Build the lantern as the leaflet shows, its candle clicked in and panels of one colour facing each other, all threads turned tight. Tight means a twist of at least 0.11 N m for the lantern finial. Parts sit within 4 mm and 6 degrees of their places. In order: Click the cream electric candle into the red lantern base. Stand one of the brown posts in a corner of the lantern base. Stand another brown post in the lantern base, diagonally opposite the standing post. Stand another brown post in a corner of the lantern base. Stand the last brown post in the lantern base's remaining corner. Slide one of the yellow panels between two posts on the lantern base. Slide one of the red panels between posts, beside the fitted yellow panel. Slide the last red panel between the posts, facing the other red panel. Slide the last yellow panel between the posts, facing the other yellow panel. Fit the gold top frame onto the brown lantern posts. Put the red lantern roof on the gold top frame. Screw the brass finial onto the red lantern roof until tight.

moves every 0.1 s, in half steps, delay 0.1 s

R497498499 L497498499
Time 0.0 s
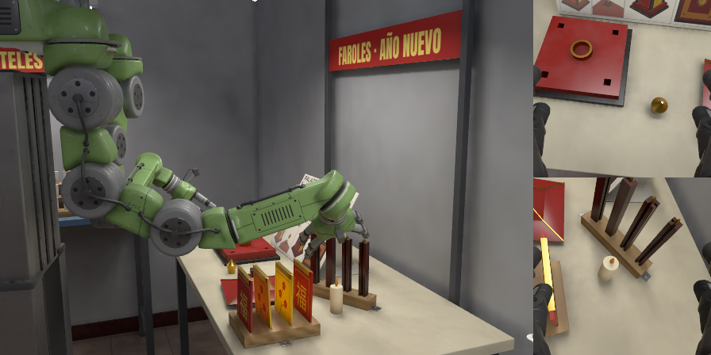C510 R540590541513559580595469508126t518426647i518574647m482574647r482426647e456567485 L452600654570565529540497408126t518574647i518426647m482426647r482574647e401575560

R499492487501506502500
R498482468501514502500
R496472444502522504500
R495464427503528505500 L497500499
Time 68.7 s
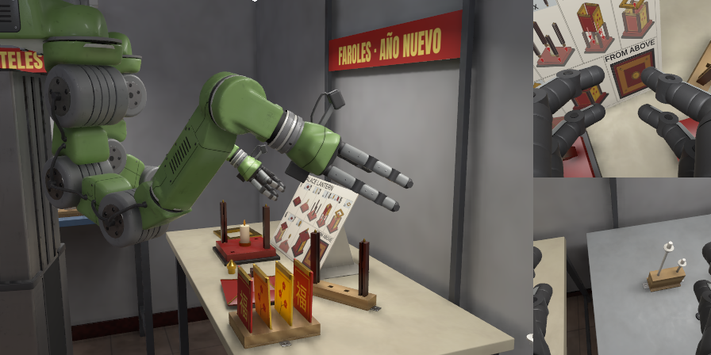C510 R542538438586550513515499401126t518426647i518574647m482574647r482426647e441556465 L510583648575565492488501401029t518523647i518478646m482477646r482523647e415564596

L565498421499518498500
L566500423499518498500
L564498424499520498500
L563498422499520498500
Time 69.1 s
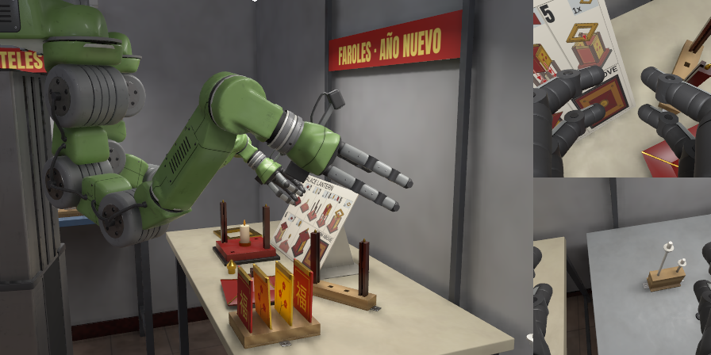C510 R542538437586550513515499401126t518426647i518574647m482574647r482426647e441556465 L524583631574565481474501403029t518523647i518478646m482477646r482523647e420564595

L562498420499518498500
L560498421500518500500
L560498419500520500500
L557498418499520498500
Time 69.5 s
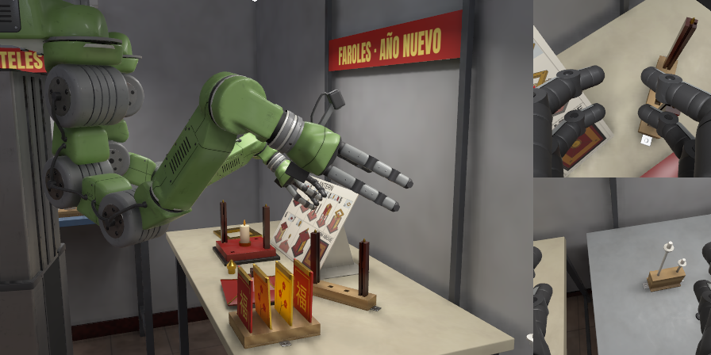C510 R542538437586550513515499401126t518426647i518574647m482574647r482426647e441556465 L538582614570565471461501408029t518523647i518478646m482477646r482523647e428562595

L553500416497518499500e546498494
L551498415497518499500
L550500413499520498500
L546502415500518500500
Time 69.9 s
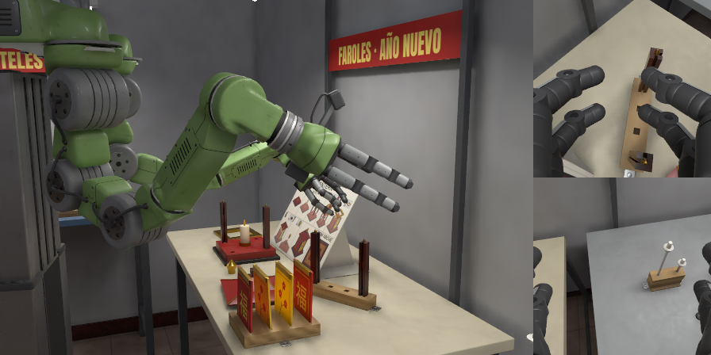C510 R542538437586550513515499401126t518426647i518574647m482574647r482426647e441557464 L550583595566564461449500414029t518523647i518478646m482477646r482523647e437561594

L540508420500516500500
L535514433499514498500
L530522446499512498500
L522526466
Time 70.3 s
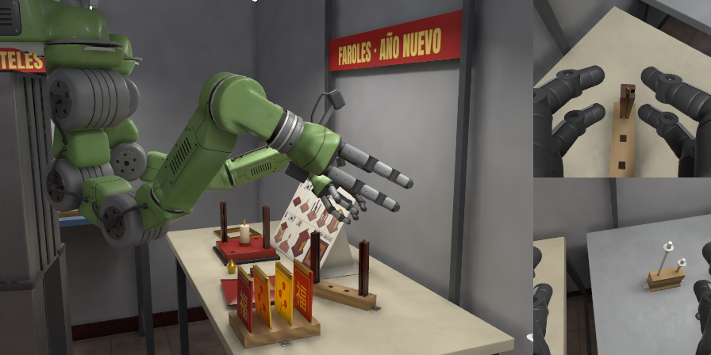C510 R542539437586550513515500401126t518426647i518574647m482574647r482426647e441557465 L559586578560564453439500421029t518523647i518478646m482477646r482523647e446559591

L513526481
L505516491
hold
hold
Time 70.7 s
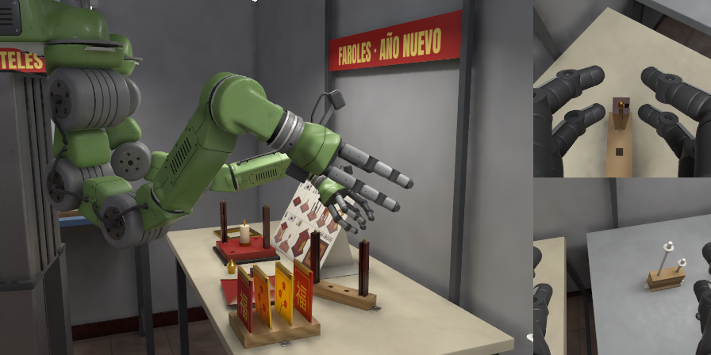C510 R542539437586550513515500401126t518426647i518574647m482574647r482426647e441557465 L562590574560564452437500422029t518523647i518478646m482477646r482523647e449559589

hold
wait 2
L499500503
hold
hold
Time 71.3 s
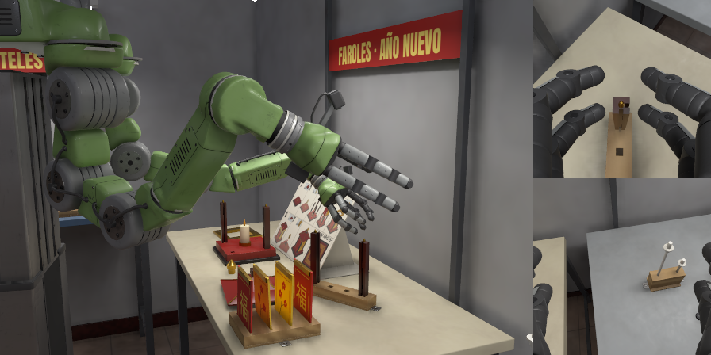C510 R542539437586550513515500401126t518426647i518574647m482574647r482426647e441557465 L562590574560564452438500422029t518523647i518478646m482477646r482523647e449559589

hold
L501516497
L506532493
L509542491
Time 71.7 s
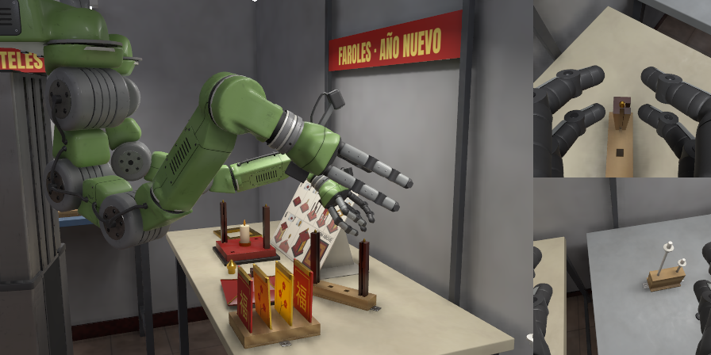C510 R542538437586550513515500401126t518426647i518574647m482574647r482426647e441557465 L563593574560564452438500422029t518523647i518478646m482477646r482523647e450559589

L511538490
L509532491
L506522493
L501510497500500500500
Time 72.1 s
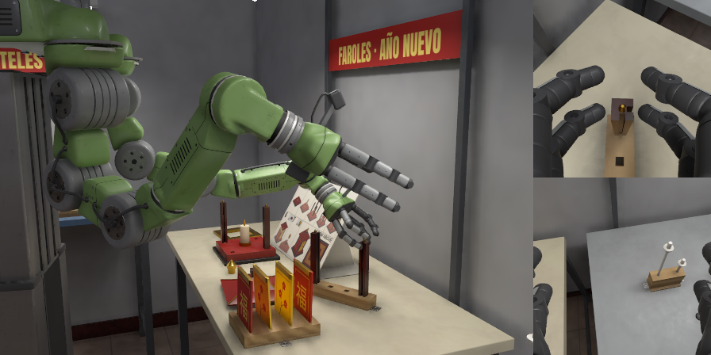C510 R542539437586550513515500401126t518426647i518574647m482574647r482426647e441557465 L565601572560564452437500422029t518523647i518478646m482477646r482523647e451560589

hold
hold
Lt500497500i500502500m500502500r500496500
Lt500495500i500505500m500504500r500494500
Lt500495500m500504500
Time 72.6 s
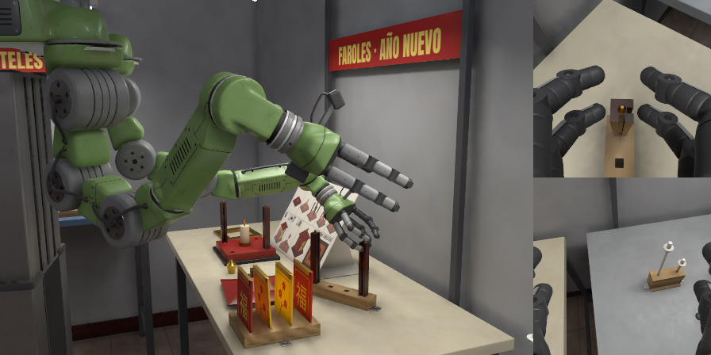C510 R542538437586550513515500401126t518426647i518574647m482574647r482426647e441557464 L566601572560564452437500422027t518521647i518478646m482478646r482521647e452561589

Lt500495500i500505500m500504500r500494500
Lt500495500i500505500m500504500r500494500
Lt500495500i500505500m500504500r500494500
Lt500495500i500505500m500499500r500499499
